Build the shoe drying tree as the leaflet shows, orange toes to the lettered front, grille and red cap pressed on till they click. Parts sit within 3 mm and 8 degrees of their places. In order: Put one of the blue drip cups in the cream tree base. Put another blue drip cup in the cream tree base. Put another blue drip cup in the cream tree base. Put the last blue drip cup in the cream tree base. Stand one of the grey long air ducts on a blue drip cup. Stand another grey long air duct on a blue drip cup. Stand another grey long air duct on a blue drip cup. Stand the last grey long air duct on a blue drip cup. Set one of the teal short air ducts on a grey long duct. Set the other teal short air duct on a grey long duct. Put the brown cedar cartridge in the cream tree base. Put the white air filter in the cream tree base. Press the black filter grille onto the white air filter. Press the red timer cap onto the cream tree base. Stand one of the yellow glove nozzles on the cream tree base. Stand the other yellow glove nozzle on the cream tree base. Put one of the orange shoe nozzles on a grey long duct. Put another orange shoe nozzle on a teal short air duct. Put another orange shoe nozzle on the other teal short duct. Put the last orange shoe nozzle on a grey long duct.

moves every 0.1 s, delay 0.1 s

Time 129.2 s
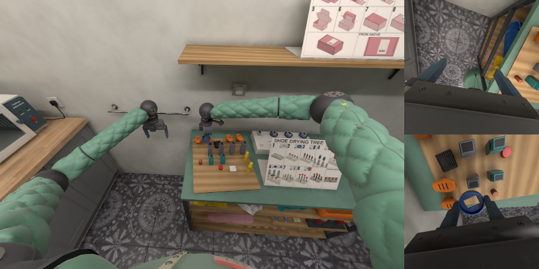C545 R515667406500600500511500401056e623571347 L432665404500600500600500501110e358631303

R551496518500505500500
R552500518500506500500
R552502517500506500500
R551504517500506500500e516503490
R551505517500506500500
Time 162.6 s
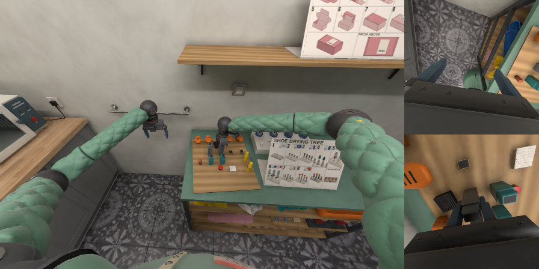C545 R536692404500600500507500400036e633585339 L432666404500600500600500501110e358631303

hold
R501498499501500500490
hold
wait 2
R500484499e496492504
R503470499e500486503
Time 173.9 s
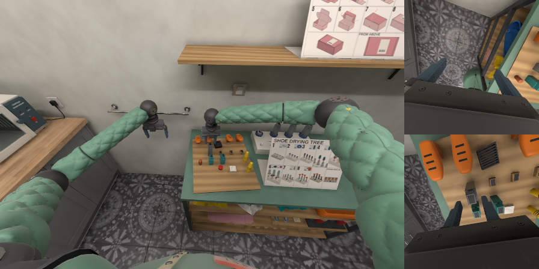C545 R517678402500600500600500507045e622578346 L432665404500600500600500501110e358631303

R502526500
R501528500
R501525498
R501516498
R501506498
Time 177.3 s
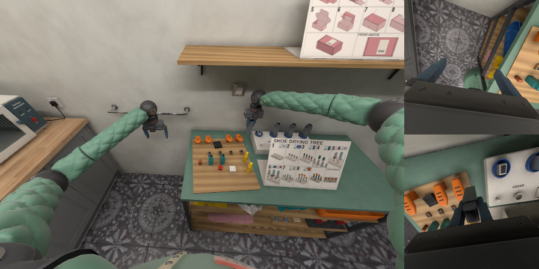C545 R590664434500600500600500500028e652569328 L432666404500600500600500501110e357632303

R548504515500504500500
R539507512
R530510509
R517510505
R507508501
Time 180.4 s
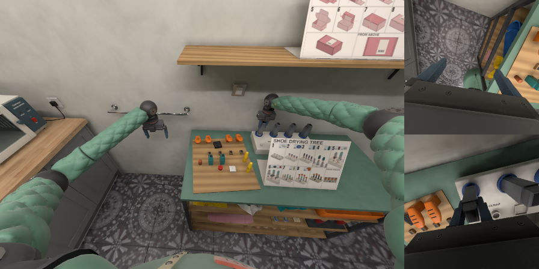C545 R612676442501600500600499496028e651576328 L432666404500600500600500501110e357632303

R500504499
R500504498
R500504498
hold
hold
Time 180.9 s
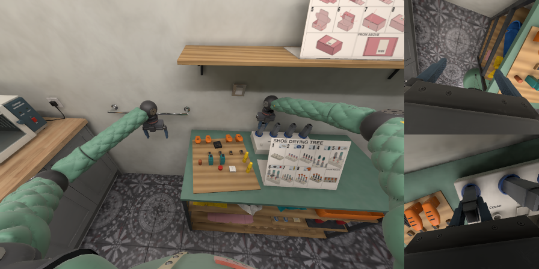C545 R612679442501600500600499496028e651577328 L432666404500600500600500501110e357632303

hold
R500499499500500500517
hold
R500498499
R500497499
R500489498e491498509
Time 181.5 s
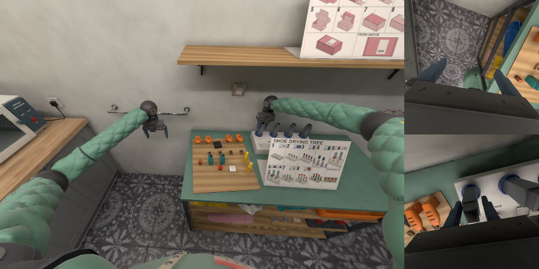C545 R612678442501600500600499496045e650577328 L432666404500600500600500501110e357632303

R499479497500502500500
R498464495500508500500
R497454491500514500500
R493453483500517500500
R486460474500518500500
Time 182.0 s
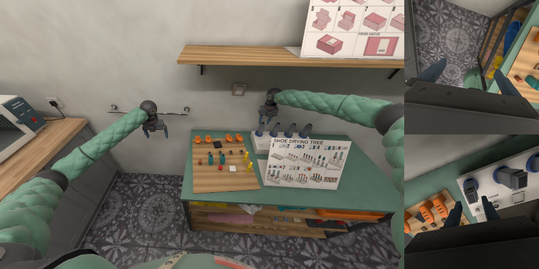C545 R610660438501600500598499479045e657567324 L432666403500600500600500501110e357631303

R478473467500519500500
R470486463499518500500
R463497464499518501500e500498500
R461502466500519501500
R458506467500519500500
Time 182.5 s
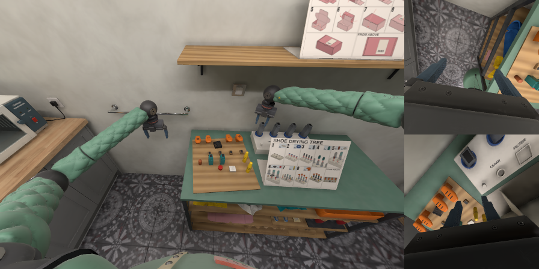C545 R594654420501600500585499447045e663562319 L432666404500600500600500501110e357632303

R458508469500518500508
R457508471500518501500
R456509471500519501500
R456511472500519500500e483509516
R457512473500519500500e482509517
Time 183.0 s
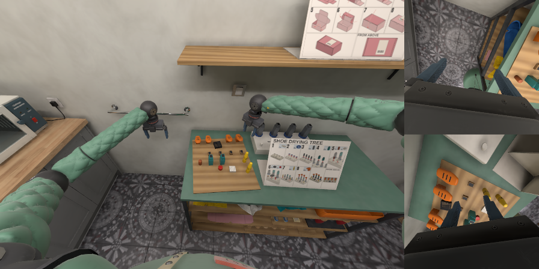C545 R572660405501600500562500421053e660565322 L432666404500600500600500501110e357632303

R457514474500518501500e480512518
R459517475500518500500e479515518
R459518476500518500500e478516518
R460522476500518501500e476520518
R463524479500518501500
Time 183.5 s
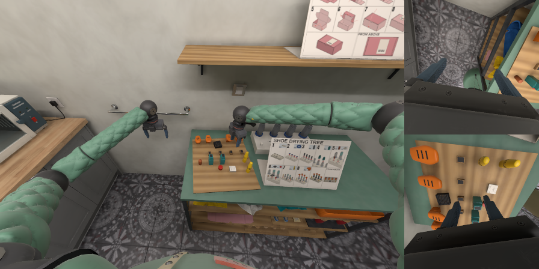C545 R549669392500600500532500405053e651570329 L432666404500600500600500501110e357632303

R467527481500517500500
R475527485500515500500
R483524490501512500500
R492517495501507500500
R497512496
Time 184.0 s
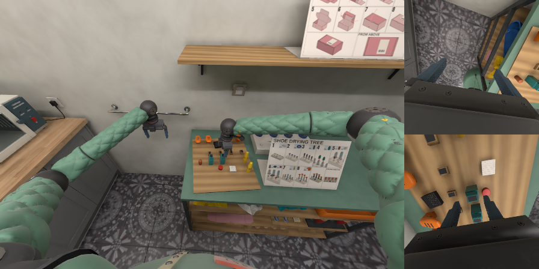C545 R538683385501600500508500400053e643580334 L432666404500600500600500501110e358632303

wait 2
R501499499
hold
R501499499
hold
R502498499
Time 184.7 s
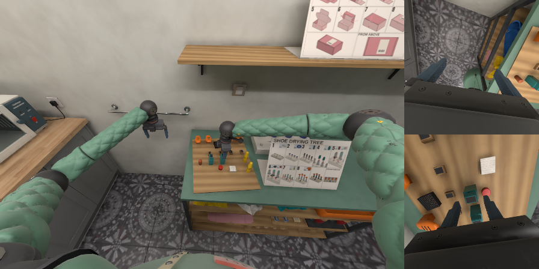C545 R537684385501600500508500400053e643581334 L432666404500600500600500501110e358632303

hold
R502499499
hold
hold
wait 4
R501507499
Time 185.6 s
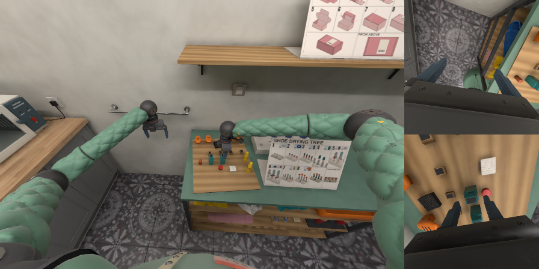C545 R538684385501600500508500400053e643581334 L432666404500600500600500501110e358632303

R501517499
R501526499
R501529499e488517504
R501525499e489514504
R500516499
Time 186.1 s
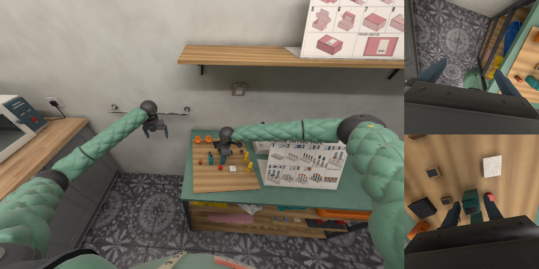C545 R538697385501600500508500400053e640587334 L432666404500600500600500501110e358632303

R500506498
hold
R501498499
R501498499500500501475
hold
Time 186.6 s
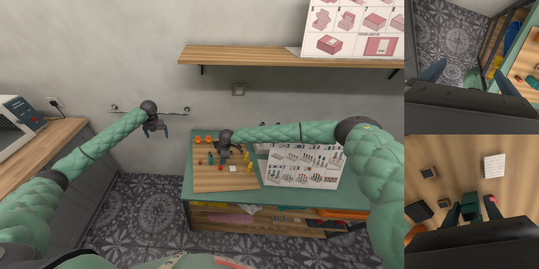C545 R538699385500600500508500400050e640588334 L432665404500600500600500501110e358632303

R501499499
hold
hold
hold
R501499499500500500490
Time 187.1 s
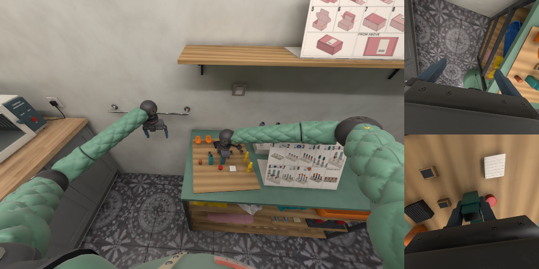C545 R538699385500600500508500400036e640588334 L432666404500600500600500501110e358632303

R501497499
R501484499
R503471500
R514469505500501500500
R528473510
R540477515500501500500
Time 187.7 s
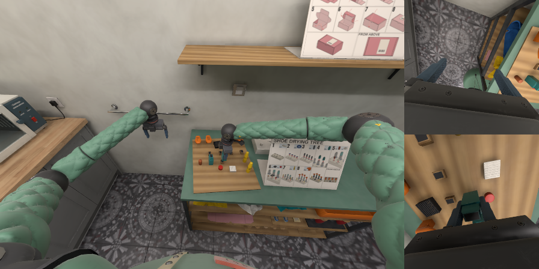C545 R543687388500600500507500400036e646582332 L432666404500600500600500501110e358631303

R547478519500501500500e519485488
R550480520500502500500
R549481520
R549482519
R549482519500501500500
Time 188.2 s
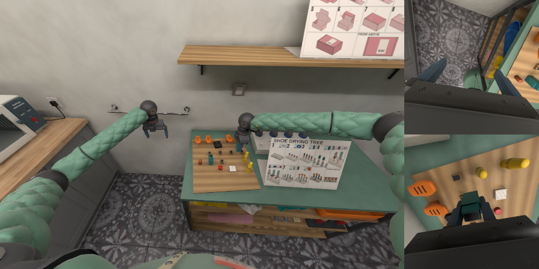C545 R568678399500600500505500400036e658574322 L432666404500600500600500501110e357632303

R550482520500502500500
R550483519e509492492
R550483520500501499500e507491494
R549483519500501499500e506494494
R551482520500502500500e505496495
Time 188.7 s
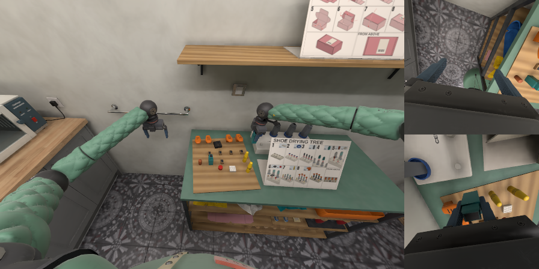C545 R595669410500600499503499400036e666569315 L432665404500600500600500501110e357631303

R550482519
R550483519501501500500
R549482519501501499500
R549482518500502499500
R549481517
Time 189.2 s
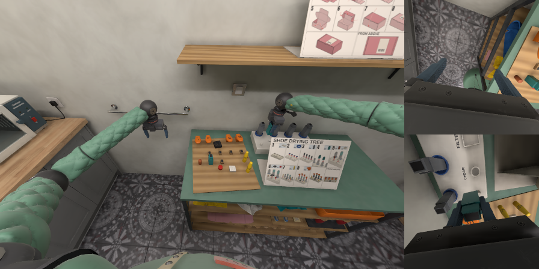C545 R621660422500600500500500400036e671566310 L432665404500600500600500501110e357631303

R549482517e495496506
R550482517501501500500
R550483517501502500500
R549485516500502499500
R549488518
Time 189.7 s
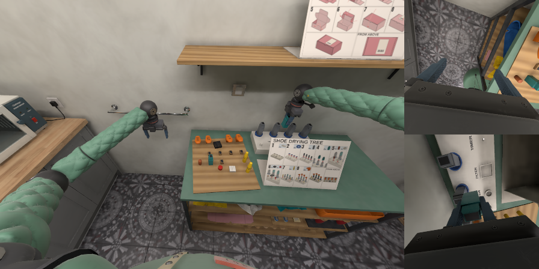C545 R648652432499600500497500400036e671564309 L432666404500600500600500501110e357632303

R546494518500501499500
R538502515
R530507512501501499500
R516510507
R507508502
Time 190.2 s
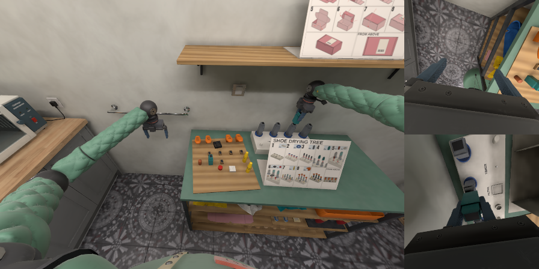C545 R667654439500600500496500400036e666568314 L431666404500600500600500501110e357632303

R500504499500500500500
hold
hold
hold
hold
hold
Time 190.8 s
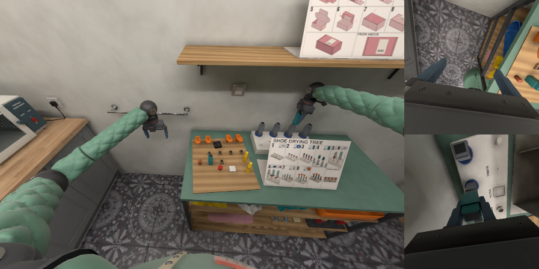C545 R667656440500600500496500400036e665569315 L431666404500600500600500501110e357632303

R497497498
R496497498
hold
hold
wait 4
R499498499
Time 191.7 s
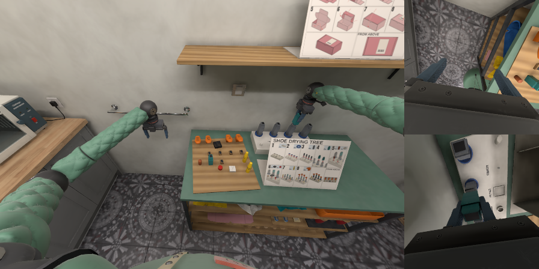C545 R667656440500600500496500400036e665569315 L431666404500600500600500501110e357632303

R499500499499500500500
R499502498
R498503498
R499503499
R499503499
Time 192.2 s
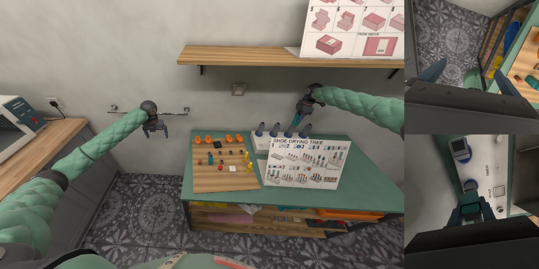C545 R667658440500600499496499400036e665570316 L431666404500600500600500501110e357632303

R499503498
R499503498
R499504499
R499504499
R499504498
